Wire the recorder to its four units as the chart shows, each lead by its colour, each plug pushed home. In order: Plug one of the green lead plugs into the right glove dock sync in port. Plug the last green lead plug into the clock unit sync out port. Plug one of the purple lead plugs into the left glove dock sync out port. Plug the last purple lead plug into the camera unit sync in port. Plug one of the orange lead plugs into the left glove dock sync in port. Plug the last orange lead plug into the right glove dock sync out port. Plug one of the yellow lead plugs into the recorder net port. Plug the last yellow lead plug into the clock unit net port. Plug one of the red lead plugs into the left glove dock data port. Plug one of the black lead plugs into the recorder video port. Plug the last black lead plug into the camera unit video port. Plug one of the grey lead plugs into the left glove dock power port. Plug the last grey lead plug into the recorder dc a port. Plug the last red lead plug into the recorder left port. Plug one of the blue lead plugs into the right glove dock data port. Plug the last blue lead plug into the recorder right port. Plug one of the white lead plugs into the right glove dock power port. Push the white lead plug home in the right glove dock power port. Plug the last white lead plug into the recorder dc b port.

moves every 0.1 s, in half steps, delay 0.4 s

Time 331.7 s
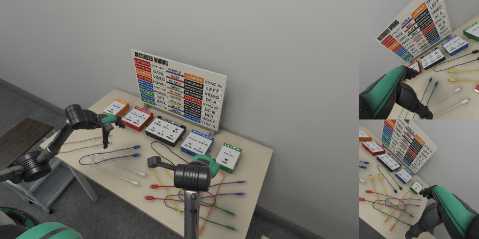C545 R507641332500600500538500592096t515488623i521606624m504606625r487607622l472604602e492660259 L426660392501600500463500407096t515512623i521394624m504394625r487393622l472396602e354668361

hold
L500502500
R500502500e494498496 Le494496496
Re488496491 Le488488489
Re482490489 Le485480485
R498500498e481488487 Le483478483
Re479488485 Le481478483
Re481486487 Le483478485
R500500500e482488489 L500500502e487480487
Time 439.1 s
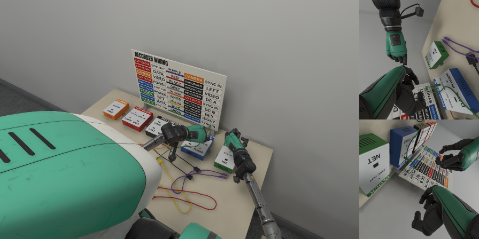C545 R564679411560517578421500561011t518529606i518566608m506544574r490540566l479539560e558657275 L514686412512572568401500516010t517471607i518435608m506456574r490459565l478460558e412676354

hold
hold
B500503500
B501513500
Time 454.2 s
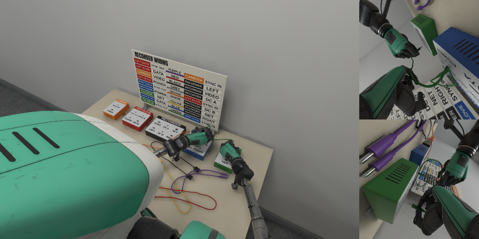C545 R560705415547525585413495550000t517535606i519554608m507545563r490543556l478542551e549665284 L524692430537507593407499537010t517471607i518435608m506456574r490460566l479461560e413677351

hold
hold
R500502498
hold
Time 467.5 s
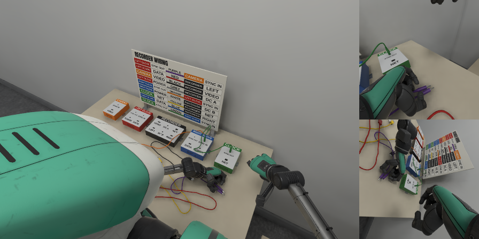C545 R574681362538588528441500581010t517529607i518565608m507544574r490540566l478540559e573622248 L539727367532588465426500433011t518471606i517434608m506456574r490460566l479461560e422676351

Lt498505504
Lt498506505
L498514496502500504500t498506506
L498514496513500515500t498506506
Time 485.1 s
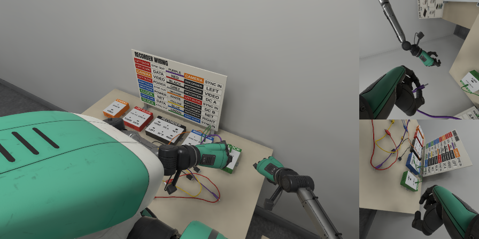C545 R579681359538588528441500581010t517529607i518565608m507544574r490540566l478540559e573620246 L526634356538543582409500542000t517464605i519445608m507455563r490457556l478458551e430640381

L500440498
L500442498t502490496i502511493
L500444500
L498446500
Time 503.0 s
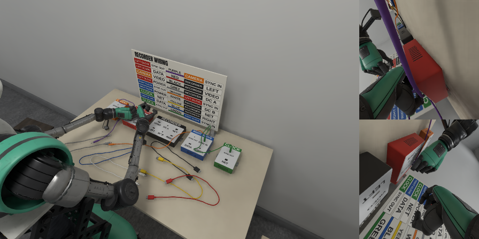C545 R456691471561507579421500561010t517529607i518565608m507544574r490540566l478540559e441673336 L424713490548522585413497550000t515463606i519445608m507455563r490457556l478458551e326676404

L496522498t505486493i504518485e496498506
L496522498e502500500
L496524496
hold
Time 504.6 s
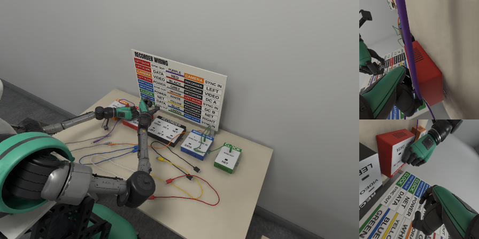C545 R460681469560516578421500561010t517529607i518565608m507544574r490540566l478540559e459658334 L424716490547533582413500550000t513464606i518444609m507455563r490457556l478458551e322675410

L491454488492478504500t503501500i499498500m500500506r500501504l501501506
L491456488490478506500t502500500m500500506r500501507
L485448477480478507500m500500505r500501505l501501504e540508452
L477438465461478512500t501500500l500500502e527500479
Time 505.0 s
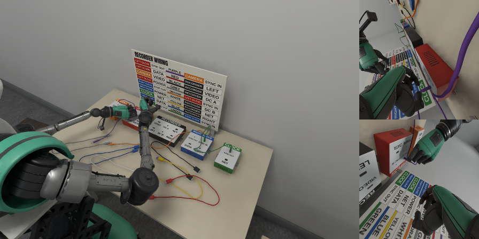C545 R461679469560517578421500561010t517529607i518565608m507544574r490540566l478540559e461656334 L421707484540536584410500543008t514470606i518438608m507456565r490458557l478459552e315678405

L472438455447478514500l500500501e513492513
L472448451439478513500m500500501r500500501l500500501e504486540
L472462451437480511500e495482558
L474466451436482509500e493476568
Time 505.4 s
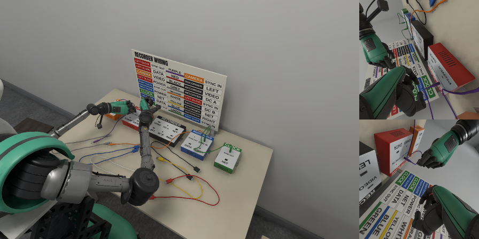C545 R461679469560517578421500561010t517529607i518565608m507544574r490540566l478540559e461656334 L419698481527544586405500530010t517471606i517435608m507456572r490459564l479460558e322682392

L480474463452488508500e494478556
L491486482474494505500e497486532
Le499496512
hold
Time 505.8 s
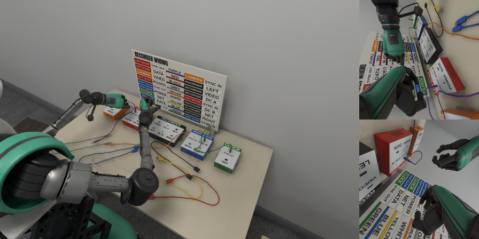C545 R461679469560517578421500561010t517529607i518565608m507544574r490540566l478540559e461656334 L411688469508579561401500514010t517471606i517435608m507456574r490460566l479461560e323679401

L500500498500502500500
hold
hold
hold
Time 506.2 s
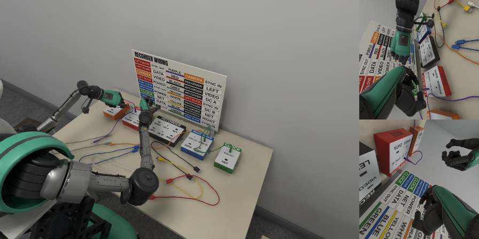C545 R461679469560517578421500561010t517529607i518565608m507544574r490540566l478540559e461656334 L409686465504588547400499509010t517471606i517435608m507456574r490460566l479461560e322677405

hold
L484510489482518503500t500501500i500499500e473488531
L467520477466534507500e451476558
L453524472458542510500e457472558
R498500500 L453526470455544512500
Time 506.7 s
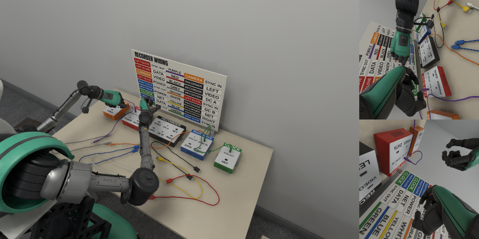C545 R461679469560517578421500561010t517529607i518565608m507544574r490540566l478540559e461656334 L409685465504588547401499510010t517471606i517435608m507456574r490460566l479461560e322677405

L457524468455544516500
L459524466457544518500
L459526466459544522500e514468537
L457530468461546526500e512462543
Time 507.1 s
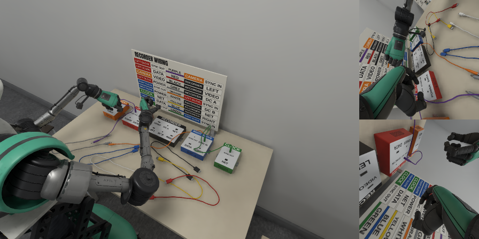C545 R461679469560517578421500561010t517529607i518565608m507544574r490540566l478540559e461656334 L404689461507595529404498528011t517471606i517435608m507456574r490460566l479461560e316674413

L457534468463546530500e512454549
L457542468465544530500e514452547
L459560468469542533500e524454537
L461578472473538533500e541460524
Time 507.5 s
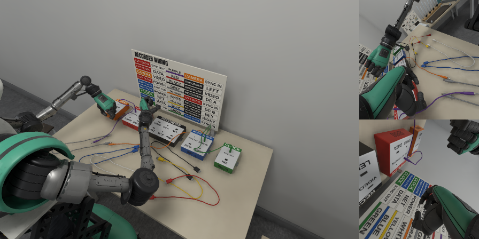C545 R461679468560517578421500561010t517529607i518565608m507544574r490540566l478540559e461656334 L394696452496600496420499560011t517472606i517434608m507456574r490460566l479461560e318667422

L471588477481530527500e550470510
L479582485489520518500e550476502
L488554493496510508500e532486499
hold
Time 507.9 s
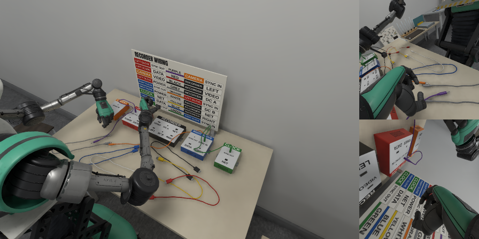C545 R461679469560517578421500561010t517529607i518565608m507544574r490540566l478540559e461656334 L385704446473594480439499579011t517472606i517434608m507456574r490460566l479461560e320660428

hold
hold
L482518489
L465536478
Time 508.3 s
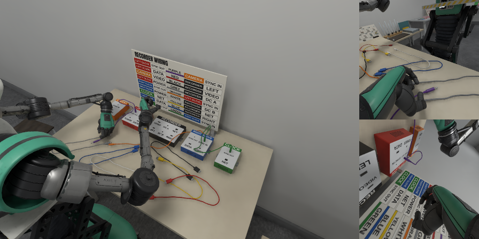C545 R461679469560517578421500561010t517529607i518565608m507544574r490540566l478540559e461656334 L380720442457587477453500588011t517472606i517434608m507456574r490460566l479461560e330654429

L463542478
L475532485
L488526491
L496520498
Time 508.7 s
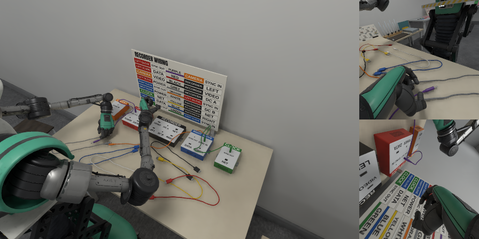C545 R461679469560517578421500561010t517529607i518565608m507544574r490540566l478540559e461656334 L377722441457587477453500588011t517472606i517434608m507456574r490460566l479461560e326657429

hold
L498504500
hold
hold
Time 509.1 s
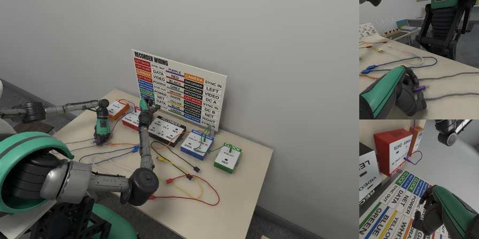C545 R461679469560517578421500561010t517529607i518565608m507544574r490540566l478540559e461656334 L373728438457587477452500588011t517471606i517434608m507456574r490460566l479461560e323660428

hold
Lt499498501i500502500
Lt499495500i500505500
hold
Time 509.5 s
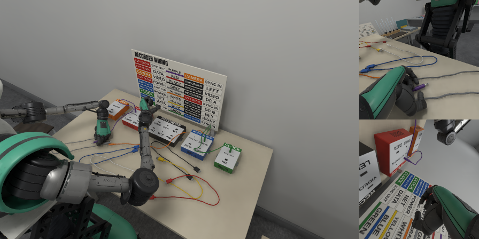C545 R461679468560517578421500561010t517529607i518565608m507544574r490540566l478540559e461656334 L373729439457587477453500588011t518472606i518434608m507456574r490460566l479461560e323660427

Lt500496500i501505500
Li501505500
Li501505500
Lt499498500i500505500
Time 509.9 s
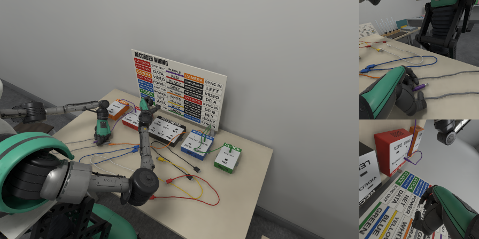C545 R461679468560517578421500561010t517529607i518565608m507544574r490540566l478540559e461656334 L373729439457587477453500588009t518471606i518436608m507456574r490460566l479461560e323660427

Lt499497500i500505500
Lt499496500i500505500
L498500500i500503500
L498496500t500499499i501503498
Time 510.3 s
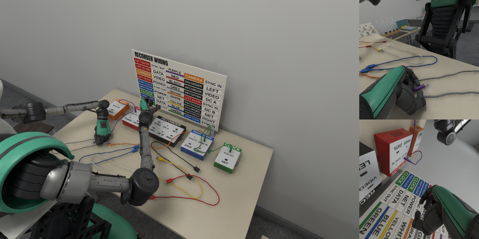C545 R461679468560517578421500561010t517529607i518565608m507544574r490540566l478540559e461656334 L373729439457587477453500588003t518467606i519441608m507456574r490460566l479461560e323660427

L498488500t500496497i501506496m500500498r500500498l500500498
L498482500t500494497i501507496m500500497r500500497l501500497
L500478500t500496498i500504498m500500497
L500478500t500497499m500500497r500500497l501500497
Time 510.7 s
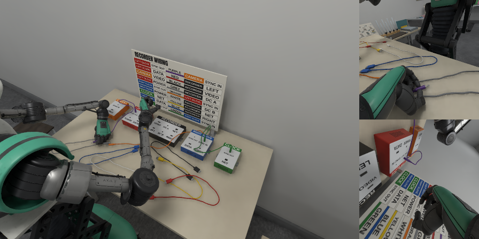C545 R461679468560517578421500561010t517529607i518565608m507544574r490540566l478540559e461656334 L373729438457587477453500588000t518465607i518444609m507456574r490460566l479461560e323660427

L500476500m500500497r500500497
L500476500m500500497l500500498
L500484500m500500497r500499498l500499498
hold
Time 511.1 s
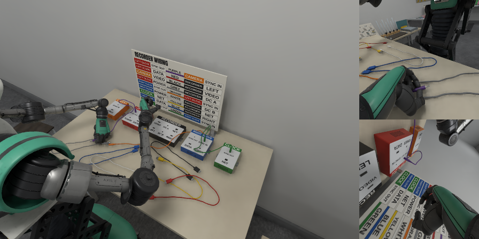C545 R461679469560517578421500561010t517529607i518565608m507544574r490540566l478540559e461656334 L373726438457587477453500588000t518465606i519445608m507456571r490460564l479461557e321660428

hold
Lr499499499
hold
hold
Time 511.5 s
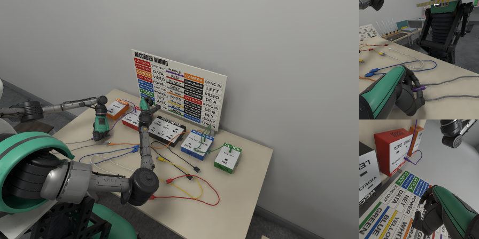C545 R461679469560517578421500561010t517529607i518565608m507544574r490540566l478540559e461656334 L373722439457587477452500588000t518465606i519445608m507456568r490460561l479460555e319659429

L504448510504496494500t501496498i501504498m500500499
L505400524509494486500i501505498m500499498r500499498l500499498e447468532
L508382544517490473500t500495497i501506497m500500497e432456539
L512398557524486463500t500493497i501507496m500499498r500499498
L515424571528482455500t500492496m500500498r500499498l500500499
L517450579532482451500t500493497
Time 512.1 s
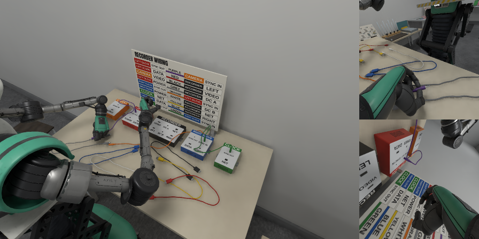C545 R461679469560517578421500561010t517529607i518565608m507544574r490540566l478540559e461656334 L374715440460589478451500587000t518465606i519445608m507456566r490459559l479459554e315657432

L518472583536482452500t501492496i502507495
L518482583540482452500t501491496i502508495
L519490581542480452500t501490495i502509494
R492496504 L519492581544480454500t501489494i501511493
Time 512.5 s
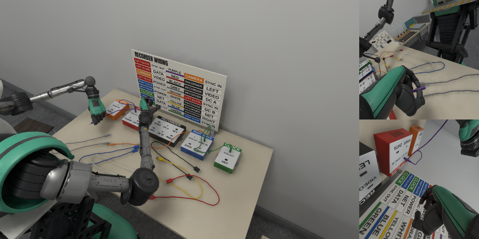C545 R461679469560517578421500561010t517529607i518565608m507544574r490540566l478540559e461656334 L378697453487599491442500582000t518465606i519446608m507455563r490457557l478459552e302651435

R457484522502500498500 L519496581546480456500
R414472544506500496500 L519498581546482456500
R387476559508500494500 L518500583548482458500
R383492563508500494500 L518502583550482458500
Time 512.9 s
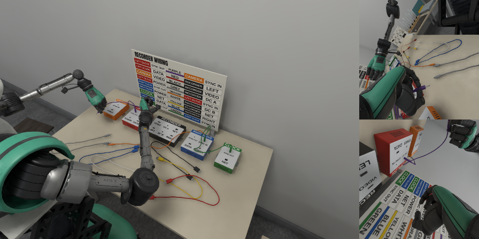C545 R461679469560517578421500561010t517529607i518565608m507544574r490540566l478540559e461656334 L383694471520596519432500573000t518465606i520446608m507455563r490457556l478459551e292653433

R389518559506500494500 L521504581552480460500
R400544552506500494500 L521506579554480462500
R426570539506500496500 L521510577554482466500
R453580524504500498500 L517516569549482470500
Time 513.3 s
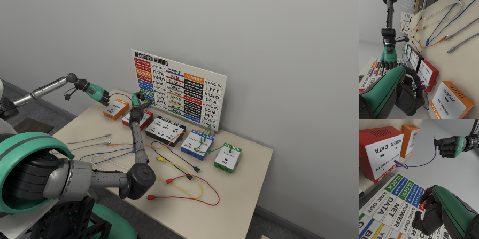C545 R444675478560512579421500561010t517529607i518565608m507544574r490540566l478540559e452661346 L388692489541575551423499563000t517464606i522446608m507455563r490457556l478459551e288658427

R480562507 L512514543531488481500
R494528500 L505510514
L502502500504498500500t502491495i499509494
R500500498 Lt502494497i498506496l500499499
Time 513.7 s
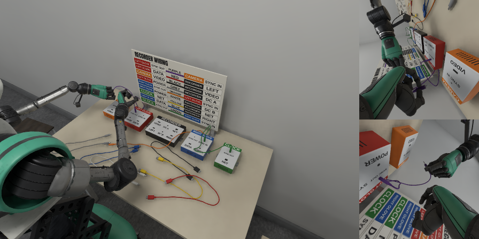C545 R427683488561508579421500561010t517529607i518565608m507544574r490540566l478540559e435670353 L392691504548545575416500554000t517464606i522446608m507455563r490457556l478459551e292665423

Lt502496498i499505497
Li501504497
hold
Lt501495498
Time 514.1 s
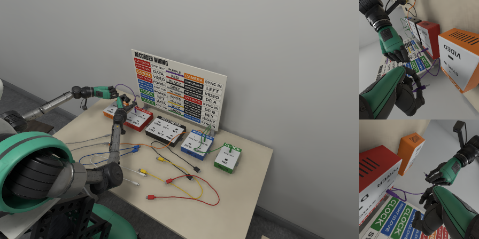C545 R424690489561507579421500561010t517529607i518565608m507544574r490540566l478540559e424674353 L394693510547530583413499549000t517464606i519446608m507455563r490457556l478459551e298669419

L502502498
hold
L500500498
hold
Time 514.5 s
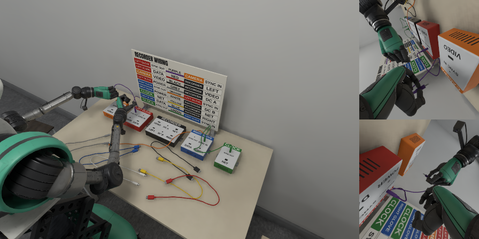C545 R424691489561507579421500561010t517529607i518565608m507544574r490540566l478540559e424674353 L394693510547530583413499549000t518465606i519446608m507455563r490457556l478458551e297669419

hold
L498528494508500498500
L497554488514500497500
L497566486514500499500i501505497
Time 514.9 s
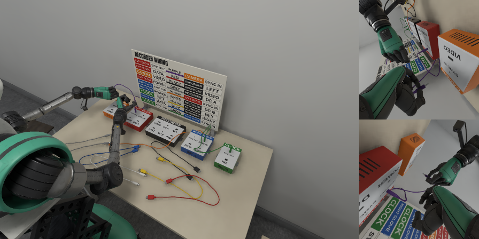C545 R424691489561507579421500561010t517529607i518565608m507544574r490540566l478540559e424674353 L394693510547530583413499549000t518465606i519445608m507455563r490457556l478458551e298669419

L498554492512500501500
L498542498
L500530500
L500518500500500502500
